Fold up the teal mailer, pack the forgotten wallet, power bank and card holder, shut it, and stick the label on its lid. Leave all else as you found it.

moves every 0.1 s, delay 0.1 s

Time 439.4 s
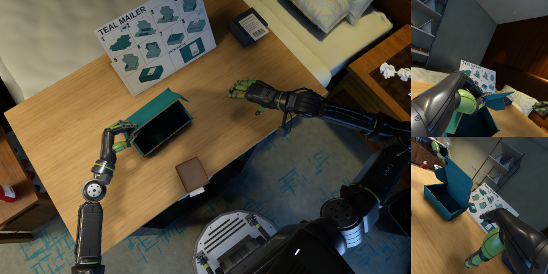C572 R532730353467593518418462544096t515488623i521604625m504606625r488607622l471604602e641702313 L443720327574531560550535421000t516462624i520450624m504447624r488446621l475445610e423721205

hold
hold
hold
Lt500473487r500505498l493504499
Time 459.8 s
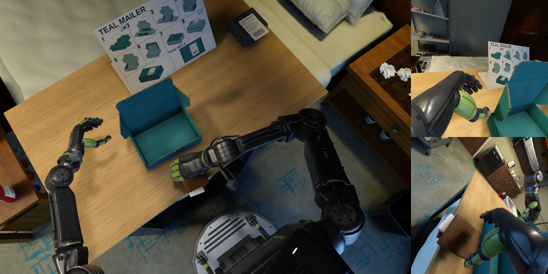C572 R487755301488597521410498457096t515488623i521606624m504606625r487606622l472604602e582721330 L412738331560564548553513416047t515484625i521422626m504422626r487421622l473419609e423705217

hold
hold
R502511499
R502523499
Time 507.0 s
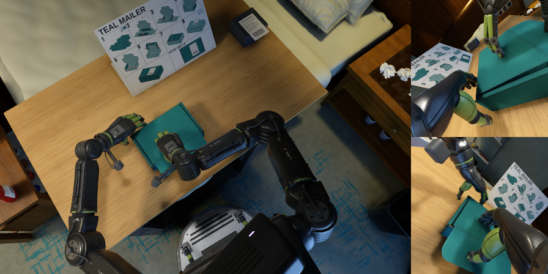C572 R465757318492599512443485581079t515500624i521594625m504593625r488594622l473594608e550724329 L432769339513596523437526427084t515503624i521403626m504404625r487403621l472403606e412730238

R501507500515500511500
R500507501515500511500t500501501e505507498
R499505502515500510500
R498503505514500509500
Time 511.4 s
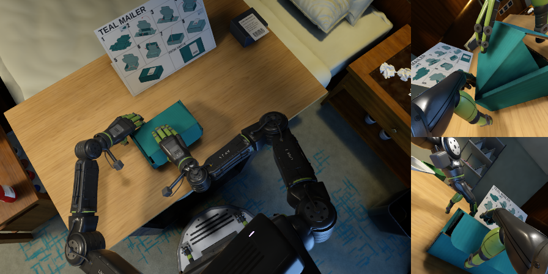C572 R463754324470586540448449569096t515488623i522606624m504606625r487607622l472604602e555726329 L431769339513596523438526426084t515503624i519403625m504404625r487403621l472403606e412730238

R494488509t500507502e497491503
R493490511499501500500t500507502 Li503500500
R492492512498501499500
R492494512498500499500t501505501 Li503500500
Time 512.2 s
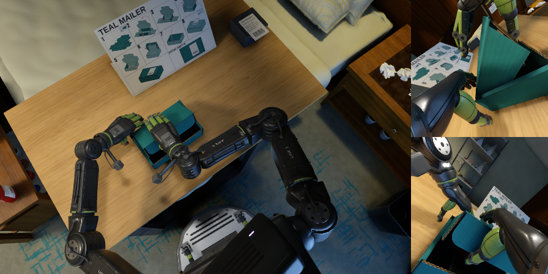C572 R457749332472588538447453570096t515492624i522606624m504606625r487607622l472604602e553720331 L431769339513596523438526426084t515503624i521404625m504404625r487403621l472403606e412730238

Rt501501500 Li502499501
Rt501500500
hold
hold
Li502501500
hold
hold
Rt500501500
Li502501500
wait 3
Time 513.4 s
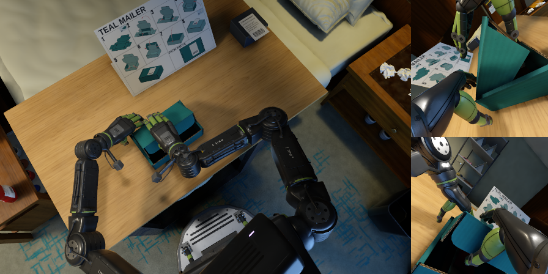C572 R457749332472588538447453570096t515491623i522606624m504606625r487607622l472604602e553720331 L432768339513596523438526426084t515503624i521404625m504404625r487403621l472403606e412730238

hold
Li501500500
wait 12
Li501499500
hold
hold
hold
hold
hold
Li501500500
hold
Li502501500
hold
hold
hold
Rt501502500
hold
hold
hold
Li501499500
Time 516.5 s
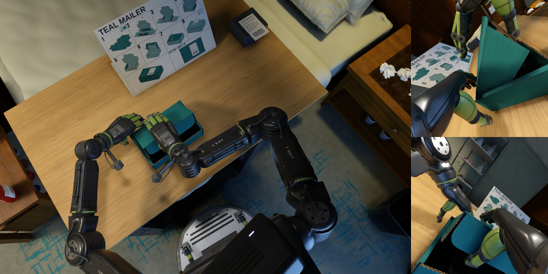C572 R456749332472588538447453570096t516491622i522606624m504606625r487607622l472604602e553720331 L432769339513596523438526426084t515503624i521404625m504404625r487403621l472403606e412730238

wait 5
Rt500501501
hold
hold
R504498497501499501500
R508498492503499502500 Li502500500
R511498488504499503500
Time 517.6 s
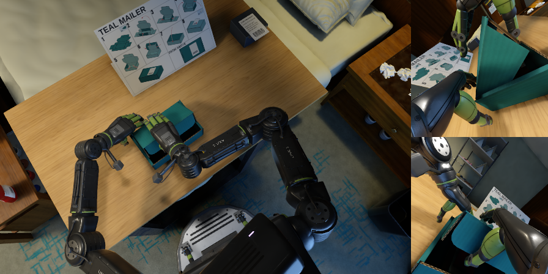C572 R457748332471587539447451569096t516490623i522606624m504606625r487607622l472604602e553720331 L432769339513596523438526426085t515503624i521403625m504404625r487403621l472403606e412730238

R512497486505499504500e506503500
R512497486505500505500e505503500
R512497486506500505500t499501500 Li501500500
R512497485505500504500t499500500
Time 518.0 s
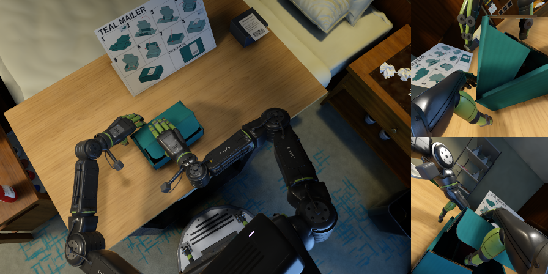C572 R462747326465582545450443565096t516492623i522606624m504606625r487607622l472604602e555722331 L432769339513596523437526427084t515503624i522403625m504404625r487403621l472403606e412730238

R511494486504500503500t499497500
R507491491500500500500t500496500 Li500501500
R503488496496500496500 Li499500500
R501489498495500496500t500499500
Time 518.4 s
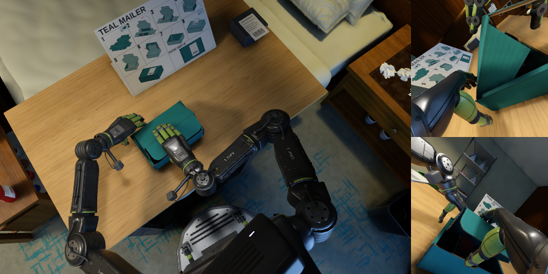C572 R465744322463580547451440564096t515489623i522606624m504606625r487607622l472604602e556724330 L432769339513596523437526427084t515503624i522404625m504404625r487403621l472403606e412730238

hold
hold
hold
R503493500498499498500t500501500i499497501m500499500r500497500l500498501
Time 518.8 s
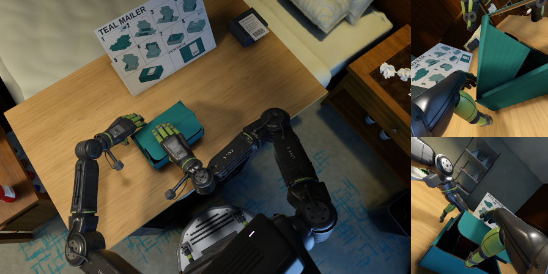C572 R465743321466583544449444566096t515488623i522606624m504606625r487607622l472604602e555722331 L432769339513596523437526427084t515503624i521403625m504404625r487403621l472403606e412730238

R504488500495499496500t500506501i499493502m500498500r500494500l500496502e501488504
R503486499494499495500t500504501i500495501m500495500r500496500l500497501
R501486499493500495500t500507502i500496501m500498500r500494500l500496502
R500486500493500495500t500513502i500494501m500497500
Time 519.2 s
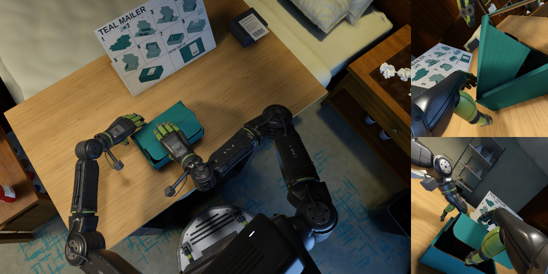C572 R466739321470588538445452568094t515493624i521600626m504603625r487602622l472600604e555718332 L432769339513596523437526427084t515503624i521403625m504404625r487403621l472403606e412730238

R499487502493500495500t500505500i500496500m500495500l500496502
R498489504494500495500r500496500
R496491506494500495500t500493499i500499499m500495500r500496500l500497501
R494495508495500496500t500499500i500502500m500499501
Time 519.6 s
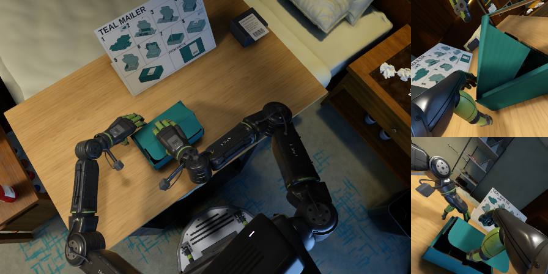C572 R465734322477593529442463573083t516499625i521595626m504598625r488596622l472596606e553714332 L432769339513596523437526427084t515503624i521403625m504404625r487403621l472403606e412730238

R493500509495500496500t500508500i500498500m500498500l500499501
R494506509t500504500m500497500
R495511508498500499500i500499500m500499500
R496513507t500509500i500494500m500495500e502502500
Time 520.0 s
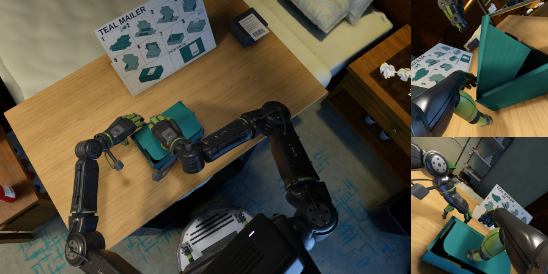C572 R462736326482596523440471575078t515501625i521593626m504595625r488594622l472595607e552713332 L432769339513596523437526427084t515503624i521403625m504404625r487403621l472403606e412730238

R496512506t500518501i500491501m500494500e501501500
R497511505t500517501e501505499
R498512504t500495499i500505499m500502500
R498512504t500488499
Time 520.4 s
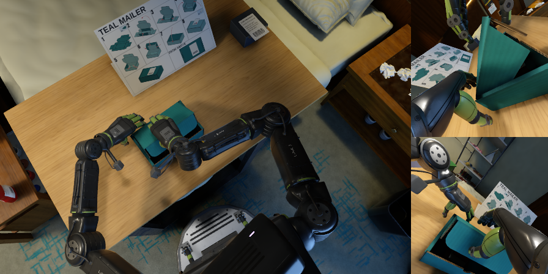C572 R461741328483596522440472575062t515511626i521585627m504589625r488594622l472595607e552715332 L432768339513596523437526427084t515503624i520403625m504404625r487403621l472403606e412730238

R498513504t500487498
R498513503t500493499
R499512502t499499499
R499507502t499502500 Li501500500
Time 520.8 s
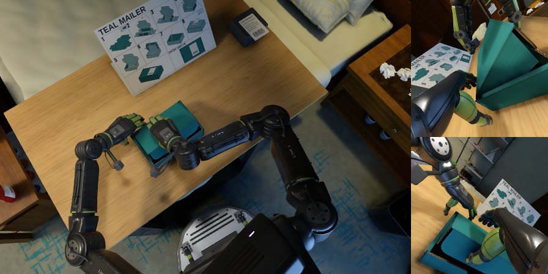C572 R459747329483596522440472575085t515493623i521594625m504593625r488594622l472595607e553718331 L432769339513596523437526427084t515503624i520403625m504404625r487403621l472403606e412730238

Rt500505501
Rt499506501
R501499500t499507501
R501500500t500508501 Li502501500
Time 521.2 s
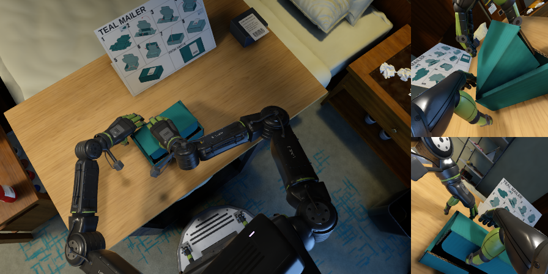C572 R459748330483596522440472575085t515494623i521594625m504593625r488594622l472595607e553719331 L432769339513596523437526427085t515503624i520403625m504404625r487403621l472403606e412730238

R501502500t500509501
R501505500501499501500t500509501
R502508500t500509501
R502508500502500501500t500509501 Li501500501
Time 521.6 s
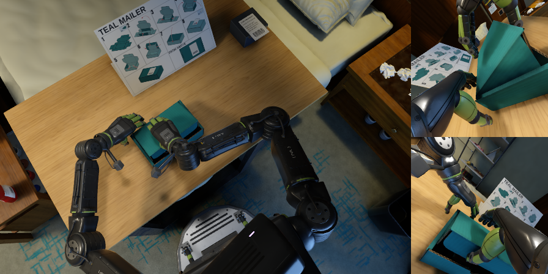C572 R459750330482596522440472574082t515497624i521594625m504593625r488594622l472595607e553720331 L432769339513596523437526426084t515503624i521403625m504404625r487403621l472403606e412730238

R502508499t500509501
R502507498502500502500t500510501
R502505499
Rt500509501
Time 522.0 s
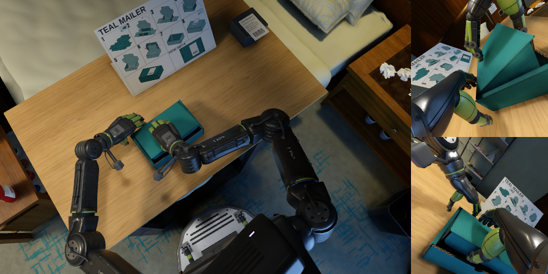C572 R460754329481595524440469574079t515499624i521594625m504593625r488594622l472595607e554722330 L432768339513596523438526426085t515503624i521402626m504404625r487403621l472403606e412730238

Li502502500
hold
Rt500508501
hold
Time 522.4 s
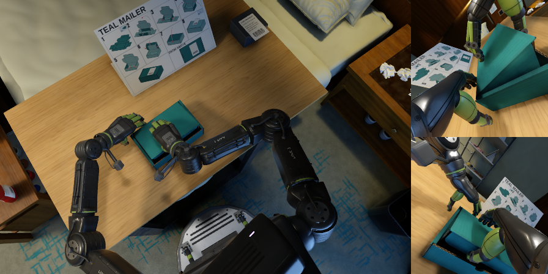C572 R460754329481595524440469574078t515500624i521594625m504593625r488594622l472595607e555723330 L432768339513596523438526426084t515503624i521403626m504404625r487403621l472403606e412730238

Li501501500
R501498500
R506497494
R512495487e503498501
R515494483500501500500t500505501
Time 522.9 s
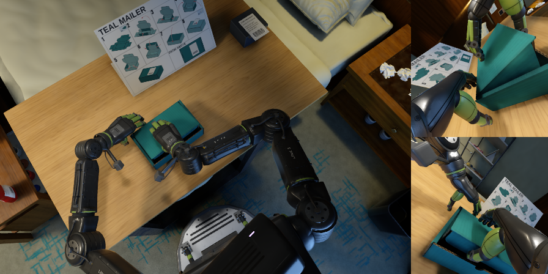C572 R461754328480595524440469574076t515502625i521594625m504593625r488594622l472595607e555723330 L432769339513596523438526426084t515503624i521404625m504404625r487403621l472403606e412730238

R515494482
R514498482t500496500
R513503484t500494499
R510509489t500494499
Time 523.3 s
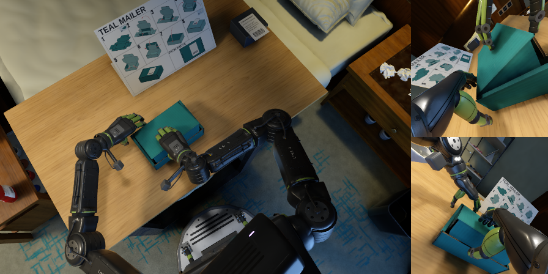C572 R467752321480595524441469574072t515506626i521594625m504593625r488594622l472595607e556723330 L432768339513596523437526427084t515503624i522404625m504404625r487403621l472403606e412730238

R507514493
R504516496 Li499499500
R503516497i500499501e502505498
R502513498m500497500
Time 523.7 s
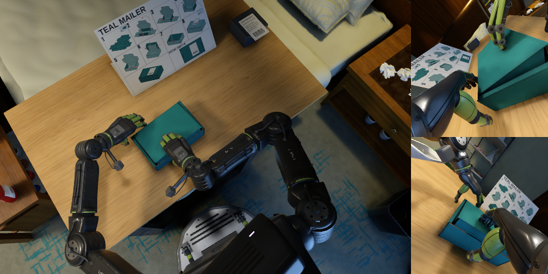C572 R469757317481595524441469574079t515501625i521594625m504595625r488594622l472595607e558727329 L432769339513596523437526427084t515503624i522404625m504404625r487403621l472403606e412730238

R502510498i500499500
R501506499
Rm500497500
Rm500497500
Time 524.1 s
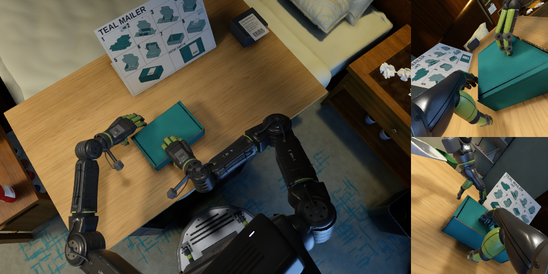C572 R470762317480595524441469574079t515501625i521593625m504595625r488594622l472595607e558729328 L432769339513596523437526427084t515503624i521403625m504404625r487403621l472403606e412730238

hold
Rm500496500
hold
R502496499t500505500i500494500m500492500r500495500l500495502
R504478500t500511500i500487500m500487500r500489500l500489502
R507458503t500511500i500488500m500488500r500489500l500489502 L500496500t500495500i500505500m500505500r500506500l500504502
R517453510502500501500t500510500i500488500m500488500r500489500l500488500e512475511 L492482500
